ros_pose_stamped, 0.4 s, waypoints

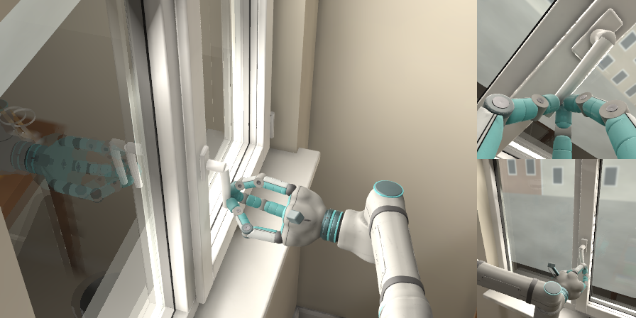R 595 -18 1326, 73 68 1, 67 -71 21, 7, tips 0 -6 172, 8 16 179, -7 15 179. Camera -334 446 2437, 64 -33 -69, -46 -89 -1
pose: {position: {x: 0.5949, y: -0.0184, z: 1.3255}, orientation: {x: -0.625, y: -0.327, z: -0.684, w: 0.190}}
gripper: {position: 0.0073}
thumb: {thumb_x: 0.0000, thumb_y: -0.0062, thumb_z: 0.1718}
index: {index_x: 0.0076, index_y: 0.0160, index_z: 0.1787}
middle: {middle_x: -0.0065, middle_y: 0.0150, middle_z: 0.1792}

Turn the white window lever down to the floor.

pose: {position: {x: 0.5758, y: 0.0097, z: 1.3242}, orientation: {x: -0.652, y: -0.271, z: -0.655, w: 0.271}}
gripper: {position: 0.0063}
thumb: {thumb_x: 0.0000, thumb_y: -0.0153, thumb_z: 0.1764}
index: {index_x: 0.0019, index_y: 0.0000, index_z: 0.1742}
middle: {middle_x: -0.0005, middle_y: -0.0009, middle_z: 0.1736}
